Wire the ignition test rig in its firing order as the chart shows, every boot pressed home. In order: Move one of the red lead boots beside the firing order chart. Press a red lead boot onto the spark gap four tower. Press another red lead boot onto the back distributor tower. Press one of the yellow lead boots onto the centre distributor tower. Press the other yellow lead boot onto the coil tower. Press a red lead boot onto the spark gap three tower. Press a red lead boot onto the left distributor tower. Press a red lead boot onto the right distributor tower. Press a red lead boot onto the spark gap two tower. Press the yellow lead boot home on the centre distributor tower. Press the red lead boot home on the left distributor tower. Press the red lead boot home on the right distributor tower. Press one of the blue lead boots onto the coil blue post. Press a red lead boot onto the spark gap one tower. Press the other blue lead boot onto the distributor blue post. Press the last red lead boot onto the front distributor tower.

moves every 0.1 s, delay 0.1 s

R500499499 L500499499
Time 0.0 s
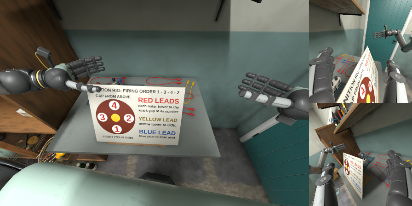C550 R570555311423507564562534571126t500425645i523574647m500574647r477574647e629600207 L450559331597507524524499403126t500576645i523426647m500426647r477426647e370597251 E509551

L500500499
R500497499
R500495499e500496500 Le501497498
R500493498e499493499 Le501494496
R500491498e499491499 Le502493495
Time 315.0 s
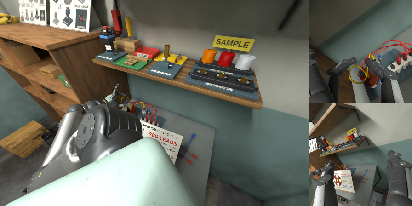C542 R606557224504507600594534494126t500425645i523574647m500574647r477574647e560602114 L451625400559531574548561437020t500520645i523397629m500482647r477397629e413611272 E561543

L523495493512499523500
L521498494510498524500
L519501496508499525500
L518504498507500525500
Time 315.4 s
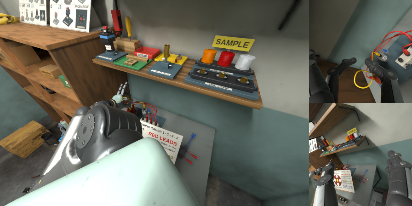C542 R606557224504507600594534494126t500425645i523574647m500574647r477574647e560602114 L460624398545538581522583449020t500520645i523397629m500482647r477397629e415612268 E561543

L515506501505500525500
L513509502503501526500
L512512503501503527500
L510514503499504527500
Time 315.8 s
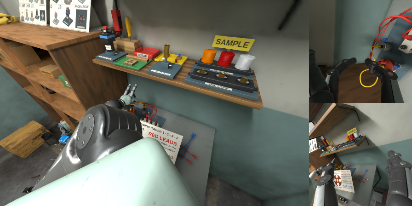C542 R606557224504507600594534494126t500425645i523574647m500574647r477574647e560602114 L466628399530548582486587453020t500520645i523397629m500482647r477397629e415613272 E561543

L507516502497505526500
L505517501496507526500
L502519501496508525500
L499520502495509524500
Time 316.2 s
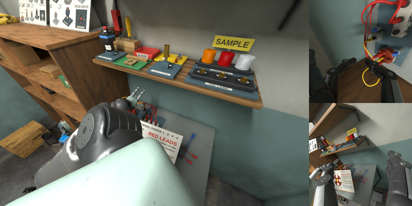C542 R606557224504507600594534494126t500425645i523574647m500574647r477574647e560602114 L468636399516561577450573453020t500520645i523397629m500482647r477397629e411611282 E561543

L496521502494510524500
L493522503493512524500
L489523504492514522500e498493527
L487524505491515520500e501496525
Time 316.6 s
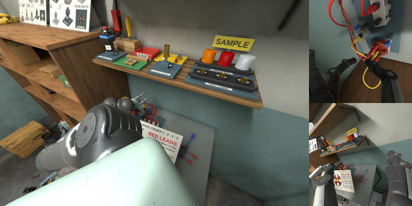C542 R606557224504507600594534494126t500425645i523574647m500574647r477574647e560602114 L465646400506572569421545459020t500520645i523397629m500482647r477397629e408606294 E561543

L485525506490516518500e497489526
L483526508490518516500e499491524
L485525509491519514500e503497519
L489523509492518513500e503496519
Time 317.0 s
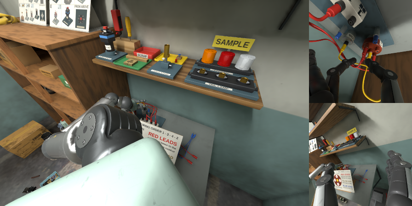C542 R606557224504507600594534494126t500425645i523574647m500574647r477574647e560602113 L459657403503582557404519478020t500520645i523397629m500482647r477397629e408603303 E561543

L493519509495516512500
L496516508498513511500
L498511506500509508500
L500506503500505505500
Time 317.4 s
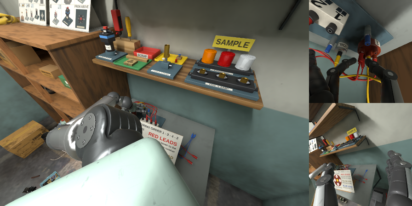C542 R606557224504507600594534494126t500425645i523574647m500574647r477574647e560602113 L457665407500585553400502497020t500520645i523397629m500482647r477397629e408600309 E561543

L500503501500502503500
hold
L500499499
hold
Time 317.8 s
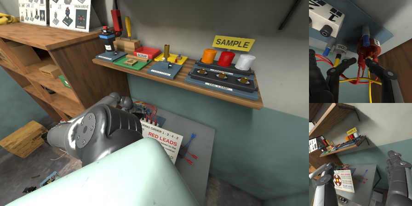C542 R606557224504507600594534494126t500425645i523574647m500574647r477574647e560602113 L457666408499585553400500499020t500520645i523397629m500482647r477397629e408600310 E561543

L500500500
L500502506
L500503512
L499505513
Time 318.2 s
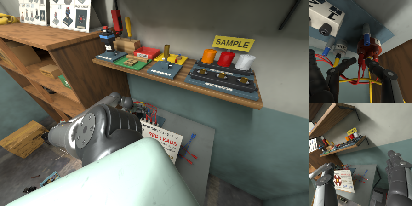C542 R606557224504507600594534494126t500425645i523574647m500574647r477574647e560602114 L457667410499585553400500499020t500520645i523397629m500482647r477397629e409600313 E561543

L499506511
L499505508
L500503505
L500501502
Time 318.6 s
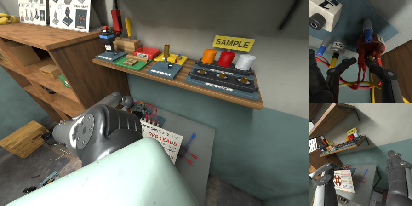C542 R606557224504507600594534494126t500425645i523574647m500574647r477574647e560602113 L457669414499585553400500499020t500520645i523397629m500482647r477397629e411600315 E561543

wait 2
Lt500498500m500502500
Lt500495500m500505500
hold
Lt500495500m500505500
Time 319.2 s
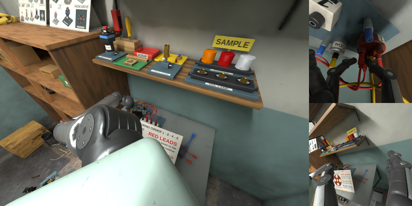C542 R606557224504507600594534494126t500425645i523574647m500574647r477574647e560602113 L457669414499585553400500499015t500518645i523397629m500485647r477397629e411600315 E561543

Lt500501500m500505500
Lt500501500m500502500
Lt500489496i500502502m500516493r500502501
Lt500477490i500504504m500530483r500504504
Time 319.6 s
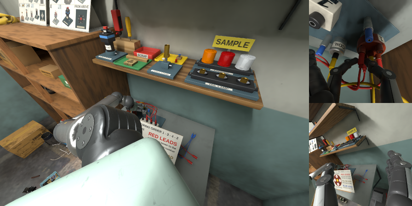C542 R606557224504507600594534494126t500425645i523574647m500574647r477574647e560602113 L457669414499585553400500499010t500517645i523398629m500489647r477398630e411600315 E561543

Lt500470484i500506505m500539472r500507506
Li500506505r500507506
Li500506505r500507506
Li500506505m500538474r500506505
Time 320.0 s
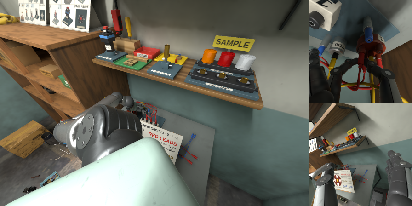C542 R606557224504507600594534494126t500425645i523574647m500574647r477574647e560602113 L457669414499585553400500499006t500514644i523404634m500490646r477406637e411600315 E561543

Li500507505r500504503
L500499498t500475487i500507505m500535477r500504502
L500501498t500481491i500507504m500528485r500505503
L500504499t500486494i500507504m500521490
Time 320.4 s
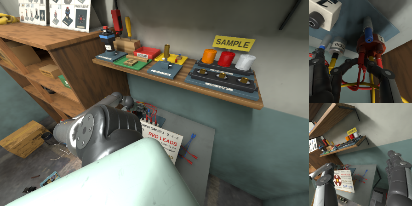C542 R606557224504507600594534494126t500425645i523574647m500574647r477574647e560602113 L457669414499585553400500499007t500514644i523411640m500490646r477413641e411600315 E561543

L500506499t500483492i500504502m500525487r500505503
L500508498t500480491i500504502m500529484r500504502
L499510498t500477488i500504502m500532480r500502501
L499511499t500475487m500536477r500501500
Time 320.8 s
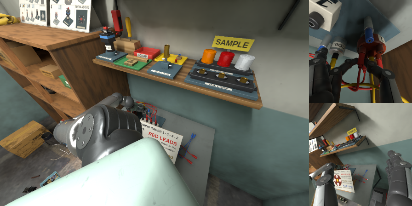C542 R606557224504507600594534494126t500425645i523574647m500574647r477574647e560602114 L457670415499584554400500499007t500514644i523417643m500490646r477417643e411601316 E561543

L499511499t500472485i500503501m500539474r500502501
Lt500473485m500538474
Li500502501r500503501
Li500502501
hold
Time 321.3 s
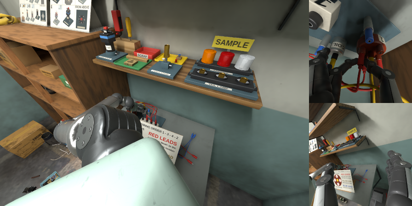C542 R606557224504507600594534494126t500425645i523574647m500574647r477574647e560602114 L457670416499584554400500499006t500514644i523421645m500490645r477421644e411601316 E561543

L499509499r500502501
L498508499
L497509500
L497511500
L497511500
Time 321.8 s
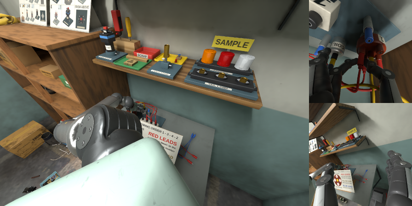C542 R606557224504507600594534494126t500425645i523574647m500574647r477574647e560602114 L457670416499584554400500499005t500513643i523422645m500490645r477422645e411600316 E561543

L498512499
hold
hold
L498508499
L498504499
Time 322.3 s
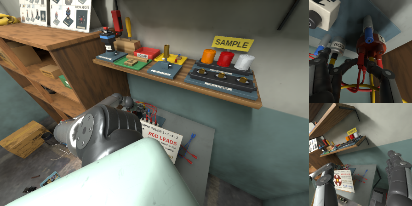C542 R606557224504507600594534494126t500425645i523574647m500574647r477574647e560602115 L457670416500584554400500499005t500513643i523422645m500490645r477422645e411601316 E561543

L499502499
L499499498t500474486m500538475
Lt500481491i500494497m500529483r500494497
Lt500494497i500486492m500510495r500484490
